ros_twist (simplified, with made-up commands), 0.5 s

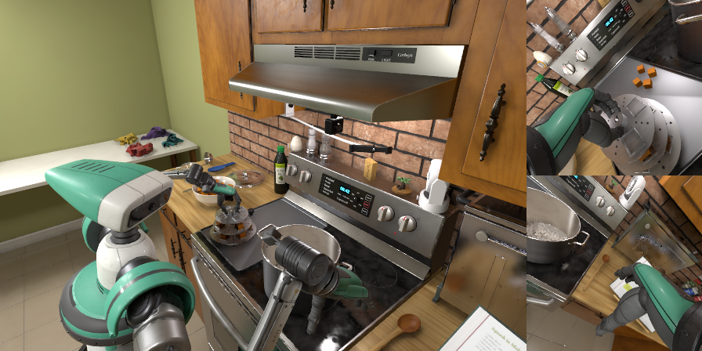R 330 -497 284, 0 0 -100, 100 0 0, 96, tips 15 -12 123, 21 106 124, 4 106 125, -13 107 122, -28 104 102. L 478 203 124, 10 -4 -99, -97 23 -11, 23, tips 14 -28 124, 24 -67 125, 5 -65 124, -10 -43 56, -22 -42 51. Base. Camera -17 -777 784, 51 75 -42, 82 -57 -3

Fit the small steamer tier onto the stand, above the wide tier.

right_twist: {linear: {x: 0.000, y: 0.000, z: 0.000}, angular: {x: 0.00, y: 0.00, z: 0.00}}
right_gripper: {position: 0.096}
right_thumb: {thumb_x: 0.000, thumb_y: 0.000, thumb_z: 0.000}
right_index: {index_x: 0.000, index_y: 0.000, index_z: 0.000}
right_middle: {middle_x: 0.000, middle_y: 0.000, middle_z: 0.000}
right_ring: {ring_x: 0.000, ring_y: 0.000, ring_z: 0.000}
right_little: {little_x: 0.000, little_y: 0.000, little_z: 0.000}
left_twist: {linear: {x: -0.001, y: -0.001, z: -0.009}, angular: {x: 0.00, y: 0.00, z: 0.00}}
left_gripper: {position: 0.009}
left_thumb: {thumb_x: -0.008, thumb_y: 0.049, thumb_z: 0.024}
left_index: {index_x: 0.004, index_y: -0.029, index_z: 0.011}
left_middle: {middle_x: 0.001, middle_y: -0.021, middle_z: 0.010}
left_ring: {ring_x: 0.000, ring_y: 0.000, ring_z: 0.000}
left_little: {little_x: 0.000, little_y: 0.000, little_z: 0.000}
cmd_vel: {linear: {x: 0.000, y: 0.000}, angular: {z: 0.000}}
